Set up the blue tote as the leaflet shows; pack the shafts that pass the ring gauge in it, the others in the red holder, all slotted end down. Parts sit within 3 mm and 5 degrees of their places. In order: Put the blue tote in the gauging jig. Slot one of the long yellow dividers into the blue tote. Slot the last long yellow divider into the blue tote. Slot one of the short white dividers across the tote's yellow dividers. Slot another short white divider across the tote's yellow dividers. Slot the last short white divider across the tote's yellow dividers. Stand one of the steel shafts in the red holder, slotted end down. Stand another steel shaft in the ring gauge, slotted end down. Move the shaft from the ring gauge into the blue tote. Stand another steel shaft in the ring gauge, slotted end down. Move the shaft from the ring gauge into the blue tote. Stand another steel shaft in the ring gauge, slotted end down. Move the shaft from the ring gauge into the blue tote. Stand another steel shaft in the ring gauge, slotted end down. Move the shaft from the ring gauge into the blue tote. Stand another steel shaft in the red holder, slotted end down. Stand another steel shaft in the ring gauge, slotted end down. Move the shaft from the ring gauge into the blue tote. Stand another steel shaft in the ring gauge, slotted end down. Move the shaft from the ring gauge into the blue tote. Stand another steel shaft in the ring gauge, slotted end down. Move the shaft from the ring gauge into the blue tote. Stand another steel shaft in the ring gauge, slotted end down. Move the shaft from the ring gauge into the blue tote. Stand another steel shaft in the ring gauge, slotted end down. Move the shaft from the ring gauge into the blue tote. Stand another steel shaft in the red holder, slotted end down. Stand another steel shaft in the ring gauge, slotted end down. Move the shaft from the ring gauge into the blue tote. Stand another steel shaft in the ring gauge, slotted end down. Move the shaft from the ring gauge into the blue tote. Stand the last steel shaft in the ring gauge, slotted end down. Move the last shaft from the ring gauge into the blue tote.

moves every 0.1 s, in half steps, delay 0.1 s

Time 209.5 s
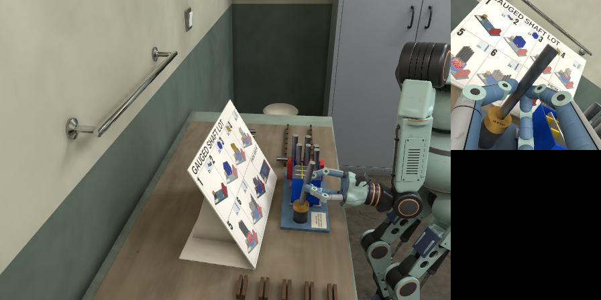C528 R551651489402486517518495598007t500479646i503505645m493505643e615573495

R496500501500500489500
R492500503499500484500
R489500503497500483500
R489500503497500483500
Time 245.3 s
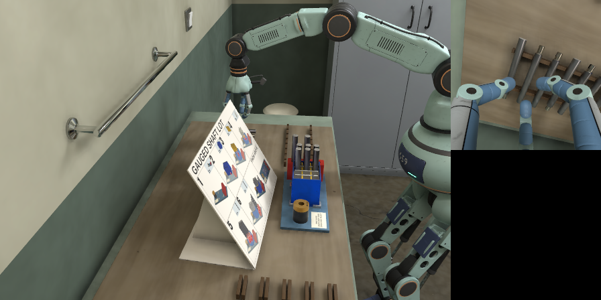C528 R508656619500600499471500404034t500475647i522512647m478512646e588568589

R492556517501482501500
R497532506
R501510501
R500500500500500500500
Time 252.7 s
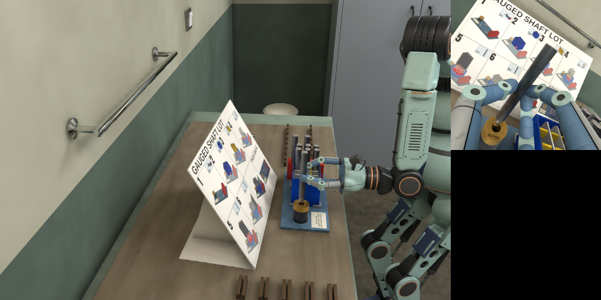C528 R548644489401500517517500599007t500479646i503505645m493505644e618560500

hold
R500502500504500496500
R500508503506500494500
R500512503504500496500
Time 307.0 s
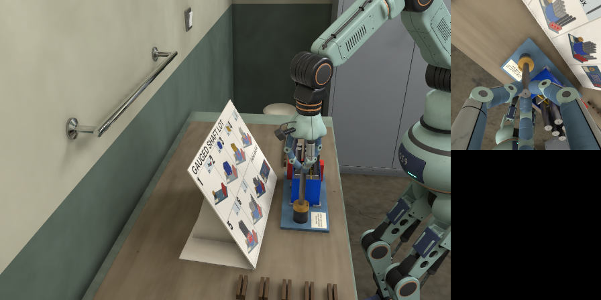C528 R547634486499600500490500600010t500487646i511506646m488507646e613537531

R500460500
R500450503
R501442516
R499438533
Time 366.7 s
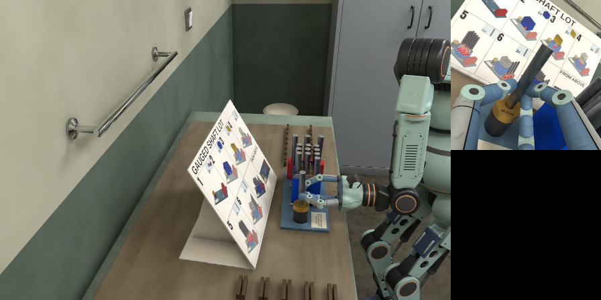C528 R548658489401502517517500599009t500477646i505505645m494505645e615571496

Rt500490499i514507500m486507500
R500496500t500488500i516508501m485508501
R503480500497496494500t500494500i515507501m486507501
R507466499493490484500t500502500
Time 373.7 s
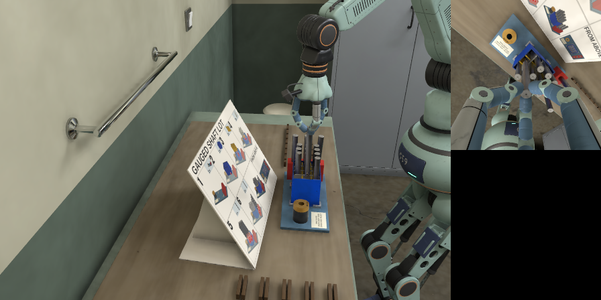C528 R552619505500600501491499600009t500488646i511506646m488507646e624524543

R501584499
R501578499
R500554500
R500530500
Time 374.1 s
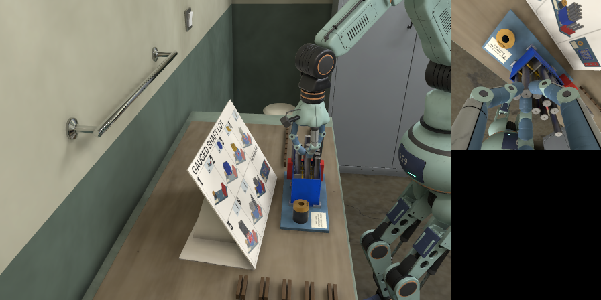C528 R552637504500600502491498600009t500488646i511506646m488507646e619529540

R500514500
R500510500
hold
hold
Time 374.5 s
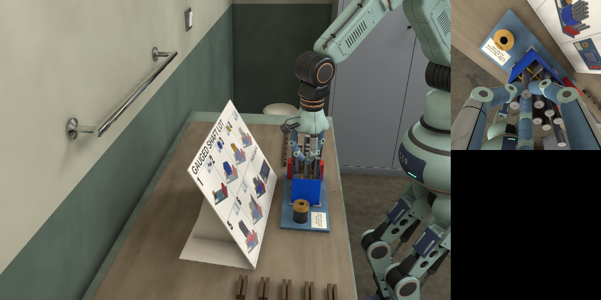C528 R552640504500600501491499600009t500488646i511506646m488507646e617531539

hold
Rt500502497i492495494m505497497
Rt500492499i506503499m501500500
Rt500493498
Rt500493498i505504499m501500500
R500502500t500497500i504504501
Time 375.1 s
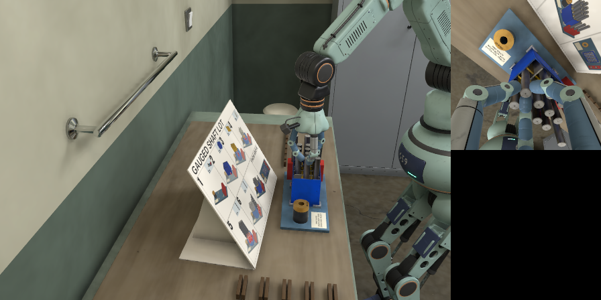C528 R552640504500600501491499600016t500482644i515507645m488507646e617531539

R500502500t500501501i501501501
Rt500503502i499500501
Ri498499501
hold
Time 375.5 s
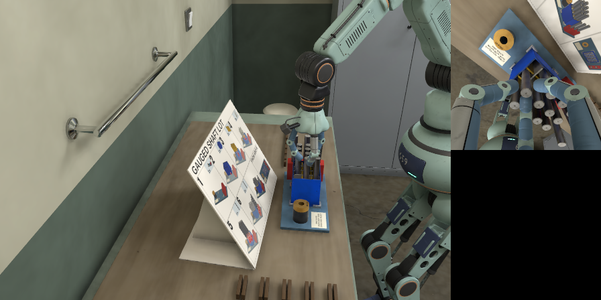C528 R552640504500600501491499600020t500481645i518510646m488507646e617531539

Ri499499500
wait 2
R500472500t500493501i506503500m489507500
R499446501500496500500m487508500
R493442516499480501500m490506501
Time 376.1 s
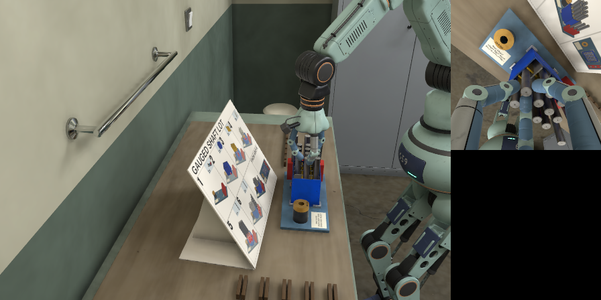C528 R552638504500600501491499600020t500481646i517509646m486508646e618530539

R485454533497464500500m497502500
R479472547496450499500
R473486555496440501500m501499500
R470498558496436501500m501499500
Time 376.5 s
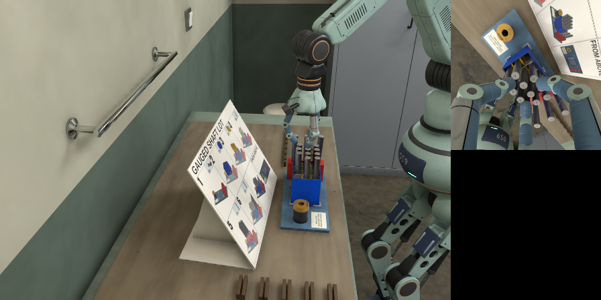C528 R549628510499600499467501594035t500475647i522512646m477513646e621526544

R472504559496434501500
R470510561497434503500
R470512564499434504500
R470514564496436504500
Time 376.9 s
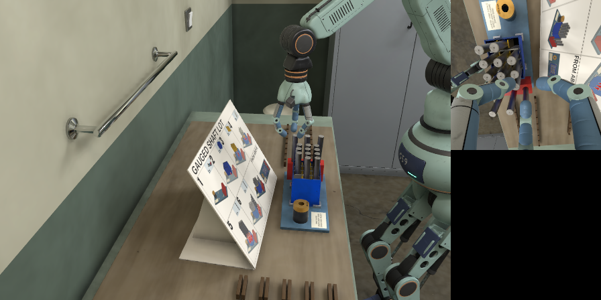C528 R543628523499600495426502567034t500475647i522512646m478513646e618527549

R469514565496436504500
R468516567497434506500
R466518568497434506500
R462520567496436507500
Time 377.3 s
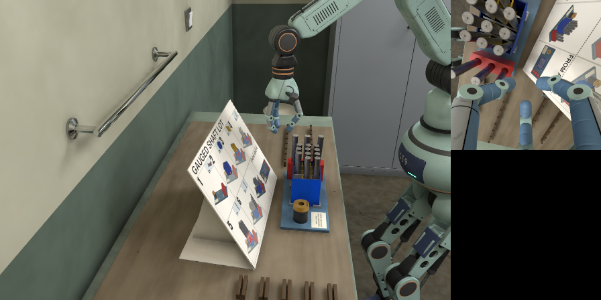C528 R536631538499600492403501525034t500475647i522512646m478513646e614529555

R461522565497436508500
R458524562497434508500
R458526557497434508500
R453528552499436510500
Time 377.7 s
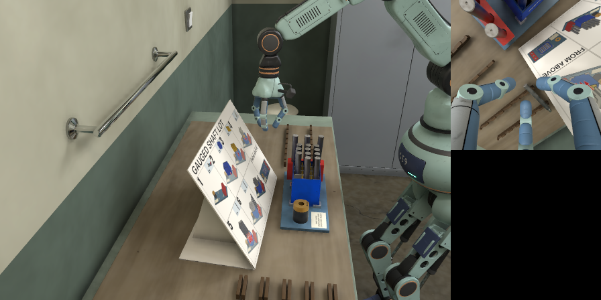C528 R527636552498599488403495476034t500475647i522512646m478513646e606535561

R451530547497436511500
R446534540497436511500
R444536534497436511500
R441540526497436511500
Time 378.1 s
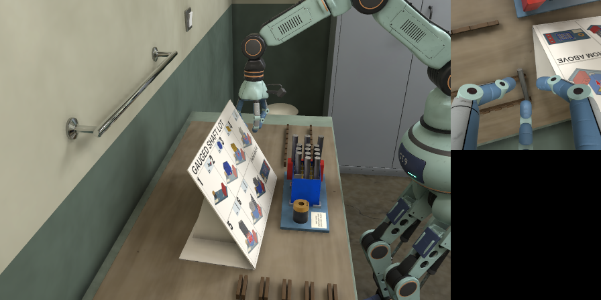C528 R516642562498599484426488434034t500475647i522512646m478512646e597545566

R438546520497436514500
R436558513497438514500
R442568507499444513500
R460568497499464510500
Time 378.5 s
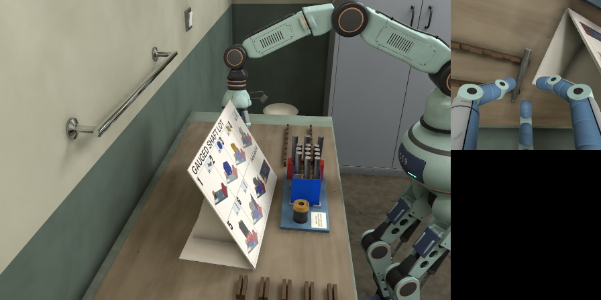C528 R503653567498598481467481408034t500475647i522512646m478512646e586563570

R480558492499484507500
R494532494500496503500
R500510497
hold
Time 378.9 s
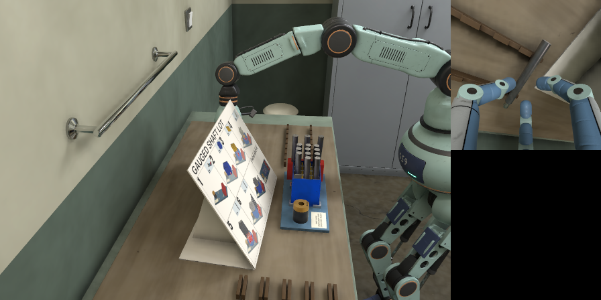C528 R498664566497598479484479403034t500475647i522512646m478512646e582575571

hold
R500518494
R500536492
R499542490
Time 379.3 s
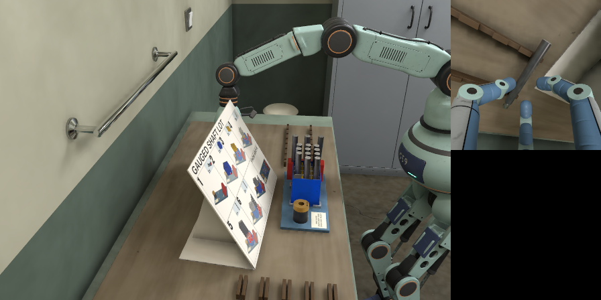C528 R498666565497598480484479403034t500475647i522512646m478512646e581575570

R499536490
R500522494
hold
hold
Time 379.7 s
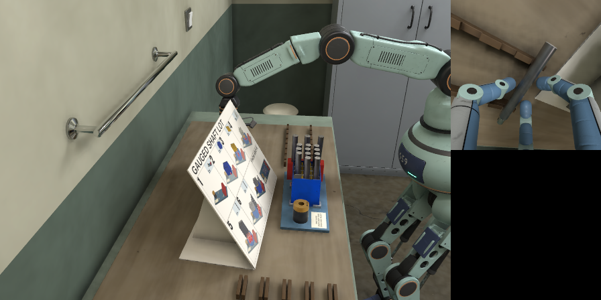C528 R498673563497598480484479403034t500475647i522512646m478512646e580580569

hold
R500502500t500505500i496498500m504498500
R501502499
Rt500505500m504498500
Rt500505500i496498500m504498500
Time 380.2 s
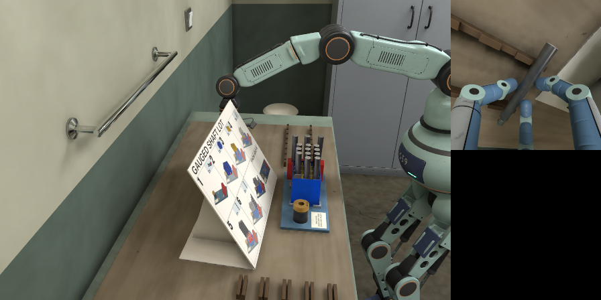C528 R498674563497598480484479403028t500479647i520511646m480511646e580580569

Rt500503500i496498500m504498500
Rt500500499i496498500m504497500
Ri496497500m499500500
Ri495497500
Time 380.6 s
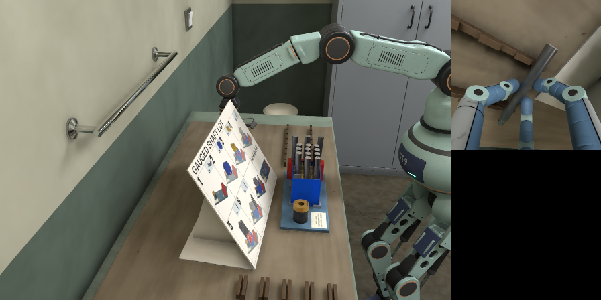C528 R498673563497598480484479403022t500481647i517510647m484510647e580579569

Ri495497500
Rt500499500i495496499m499500500
Ri494495499
Ri498498499m501499500
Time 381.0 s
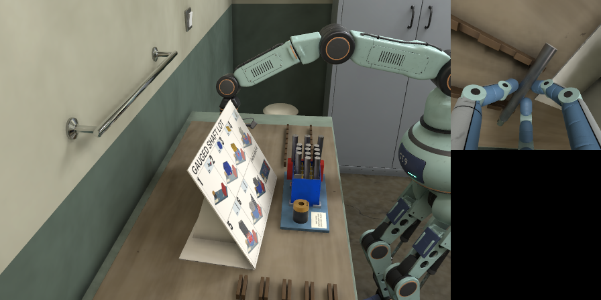C528 R498674563497598480484479403021t500479646i513509648m483510647e580579569

Rt500510496i489492493m512493494
R501500501t500520491i480487485m523487486
Rt500526486i474483478m528484480
Rt500523487i478483480m520486484
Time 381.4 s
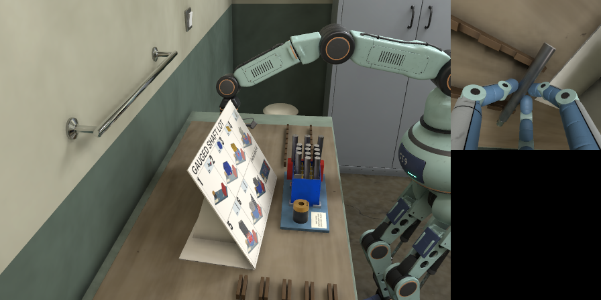C528 R498674563497598480484479403010t500480646i505507644m491507643e580579569

Rt500524487i478483481m519487485
hold
hold
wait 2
R500496500
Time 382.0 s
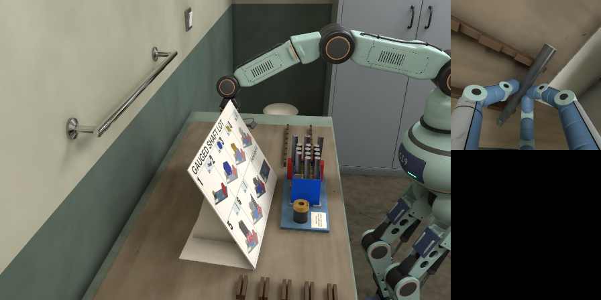C528 R498674563497598480484479403007t500481646i504506644m493506642e580579569

R500474506
R503446511499504501500
R513414516499518504500
R523392514497532508500
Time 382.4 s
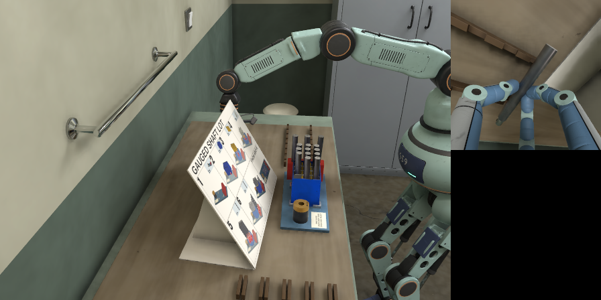C528 R498668565496598479483479404007t500481646i504506644m493506642e582575570

R531390508494546511500
R537402500493556513500
R537412491490560516500
R535422482489558517500
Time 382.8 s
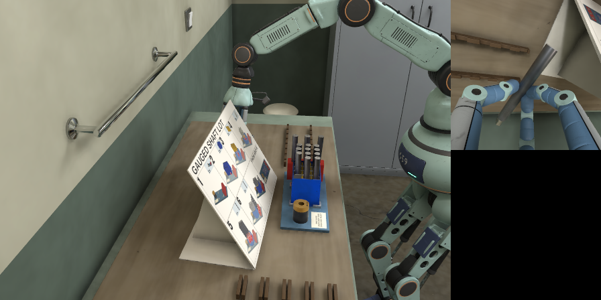C528 R504646566481596479455473415007t500481646i504506644m493506642e594549570

R534432474486558517500
R531438466483558517500
R530446456480554520500
R530452445477552520500
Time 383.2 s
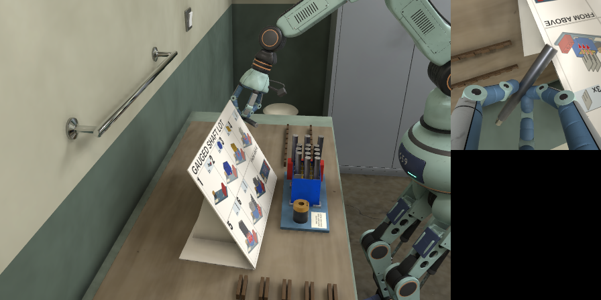C528 R510631561460590483428457446007t500481646i504506644m493506642e611531566

R528460435473552521500
R527466425470550521500
R524474417466548520500
R524482411463546520500
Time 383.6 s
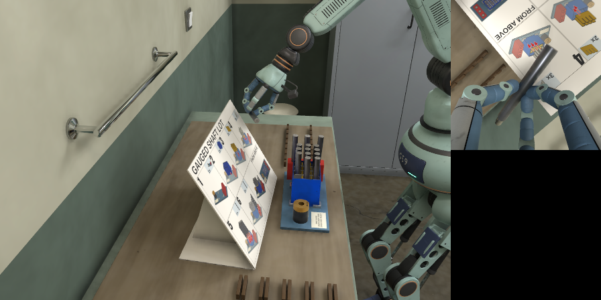C528 R516621547440579486423438486007t500481646i503506644m493506642e624521560

R524488408460544520500
R524492405459542521500
R524498405456540521500
R528504409455538520500
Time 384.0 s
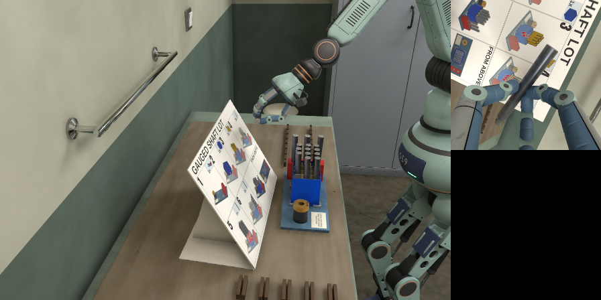C528 R521618528424564489436430531007t500481646i503506644m493506642e630519553

R529508414455538520500
R532512419453538521500
R535518428455536523500
R537522435453534524500
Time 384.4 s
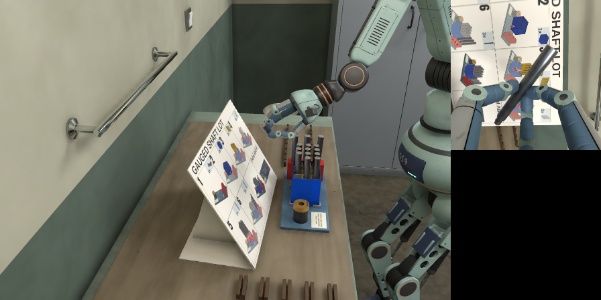C528 R527620509413549494461440570007t500481646i503506644m493506642e628522543

R539526443453532527500
R544530450453530530500
R548534455455528534500
R549540462456526538500
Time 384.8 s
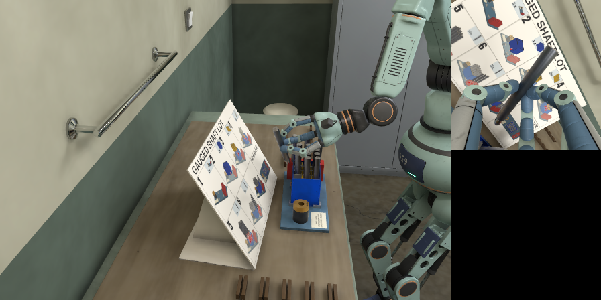C528 R535625497405531503491464593007t500481646i503506643m493506642e624531528

R549554467458524540500
R547564473465518538500
R532564484479512527500
R516554496490506513500
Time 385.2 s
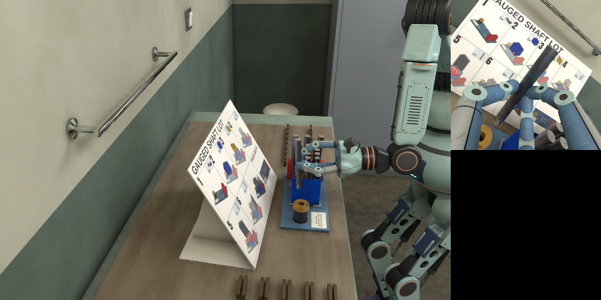C528 R546636490401506514514495599007t500481646i503506643m493506642e619550506

R504532501499502504500
hold
hold
hold
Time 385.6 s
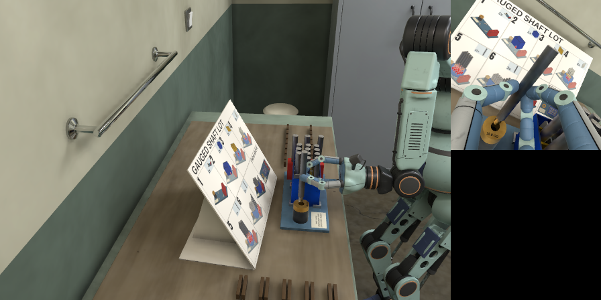C528 R548644489401500517517500599007t500481646i503506643m493506642e618559500

R500502497503500497500
R499504496507500493500
R499504496
R499504499
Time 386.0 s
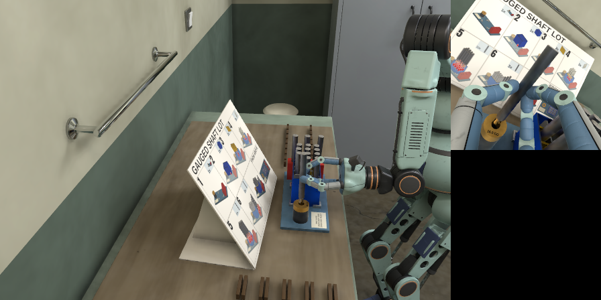C528 R548644488401503517517496599007t500481646i503506643m493506642e618559501

R500508500
R500512500
R500510500
hold
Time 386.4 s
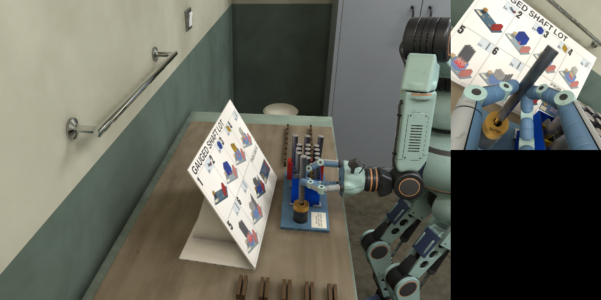C528 R548647488401503517517496599007t500481646i503506643m493506642e617560500

hold
hold
R501506501501500504500
R503512500501500507500
R503514500501500507500
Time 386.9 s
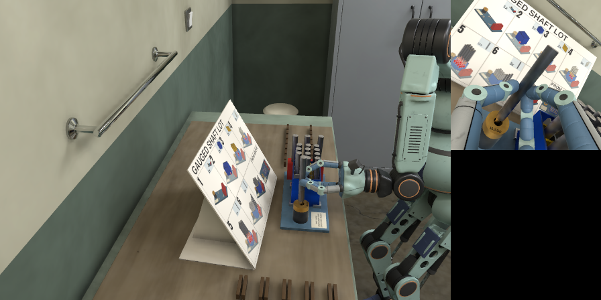C528 R548647489401502517517496599007t500481646i503506643m493506642e617562499

R503510500503500508500
R506508500503500511500
R510508499501500513500
R510506499501500513500
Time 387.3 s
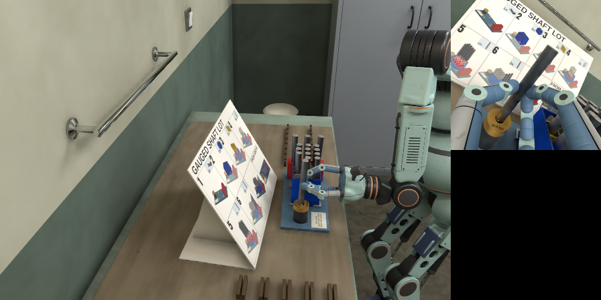C528 R549649488402495517517495598007t500481646i503506643m493506642e616568497

R510506499501500510500
R507506499501500507500
hold
R500500500500500497500
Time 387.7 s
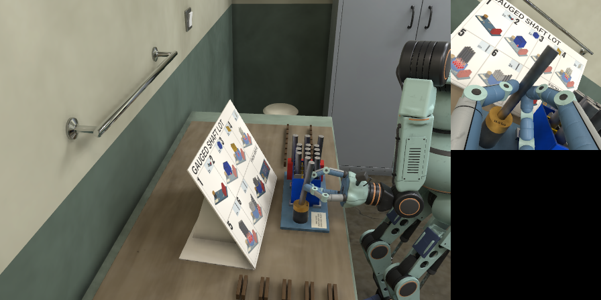C528 R551650488402487517517496598007t500481646i503506644m493506642e616573495

R496500501499500490500
R492498503497500486500
R489498503496500482500
R490498501497500483500
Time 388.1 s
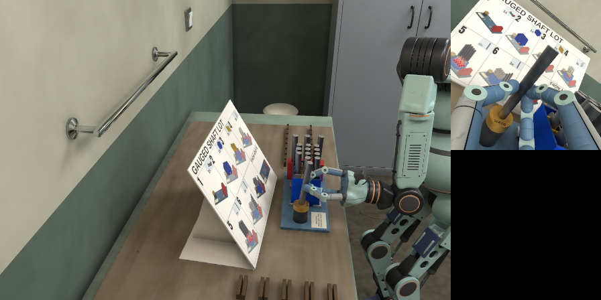C528 R550651488402493517517496598007t500481646i503506644m493506642e616570496

R493498501497500486500
R496498501
R497498500500500497500
hold
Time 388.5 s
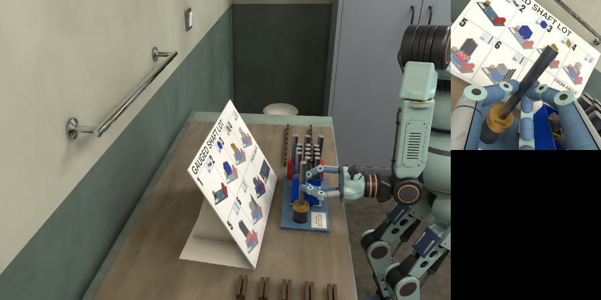C528 R548651489401503517517496599007t500481646i503506644m493506642e616564498

R500498500
R501500501
R500506500
R500514500
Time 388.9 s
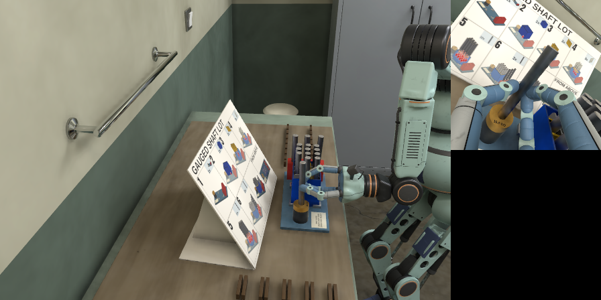C528 R548651489401503517517495599007t500481646i503506644m493506642e616564498

R500524500
R500528500
R500524500
R500520500
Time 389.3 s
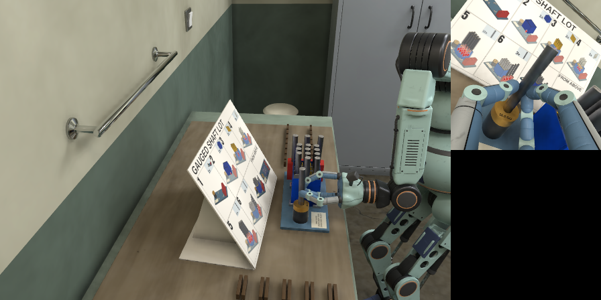C528 R548656488401503517517496599007t500481646i503506644m493506642e615568497

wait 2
R499500501
hold
Rt500518491i484487486m515490489
Rt500506497i494495496m505496497
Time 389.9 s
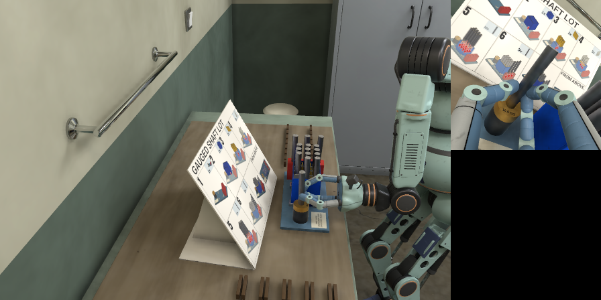C528 R548658488401503517517495599008t500481646i503507644m493506642e615571496

R500498500t500499500i501500500m499501500
Rt500497500i503501500m497502500
Rt500496500i504502500m496503500
R497498500t500490500i517507501m489505502
R500496500499500499500t500490500i521508502m488505503
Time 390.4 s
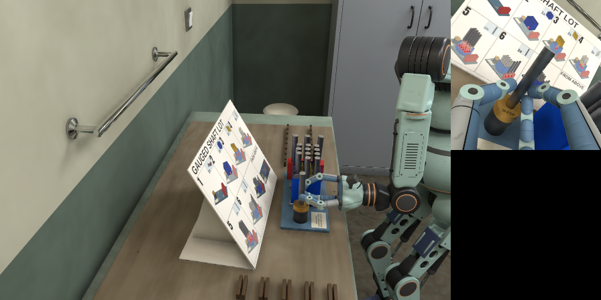C528 R548658489401503517517496599016t500476646i507508644m489508642e615571496

R504482501497496494500t500496500i516505502m489505503
R510468501493492487500t500502500i507502501m493503502
R517470503487486473500i502500501
R523478503480478458500m498501501
